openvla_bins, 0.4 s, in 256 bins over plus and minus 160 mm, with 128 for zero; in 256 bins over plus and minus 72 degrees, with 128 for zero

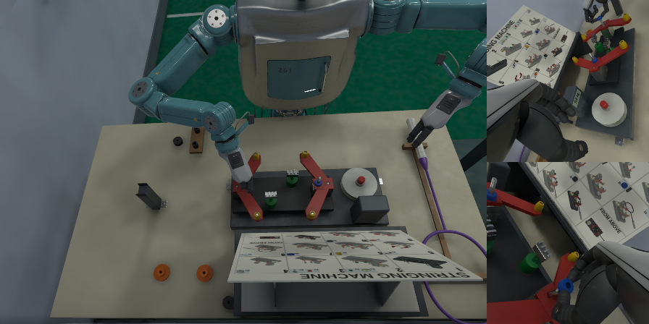R 3 59 875, 9 47 88, 34 82 -47, 8, tips 18 31 106, 18 63 108, 6 45 63. L 476 -76 798, 9 47 88, 68 -67 29, 40, tips 15 -19 124, 24 -74 125, 6 -74 125. Base. Camera 972, -9 -47 -88

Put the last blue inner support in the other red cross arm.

128 129 130 128 128 128 0 128 128 128 128 127 127 128 128 128 128 128 128 128 128 128 107 128 128 128 128 128 128 128 128 128 128 128 128
